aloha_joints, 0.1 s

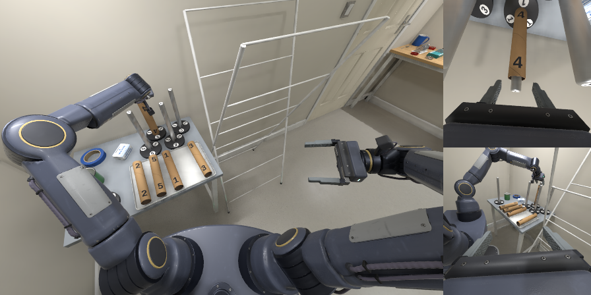R joints 53 1 3 110 42 99 36, 306 -286 1020, 23 91 -33, 97 -19 17, 110. L joints 22 40 35 70 91 -53 -112, 703 383 992, 64 44 -63, -56 83 1, 66. Torso joints 411. Camera 48 -2 1419, 62 -1 -78, -2 -100 0
[0.387, 0.691, 0.611, 1.220, 1.589, -0.933, -1.951, 0.60, 0.925, 0.019, 0.059, 1.928, 0.735, 1.729, 0.630, 1.00, 0.411]

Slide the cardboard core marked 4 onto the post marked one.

[0.373, 0.592, 0.641, 1.278, 1.648, -0.995, -1.968, 0.60, 0.924, 0.019, 0.059, 1.928, 0.735, 1.728, 0.630, 1.00, 0.411]
